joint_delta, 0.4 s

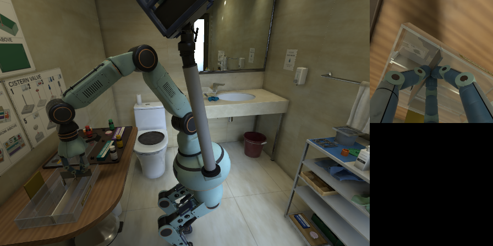R joints -31 15 96 -8 60 -56, 414 232 72, 1 -3 -100, -1 100 -3, 0, tips 0 -9 147, 6 4 146, -6 4 146. Torso joints 156. Base. Camera 72 838 516, -11 -90 -41, -99 13 -2

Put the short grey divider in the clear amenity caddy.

R502513511498476502505t500517490i488485490m512487490
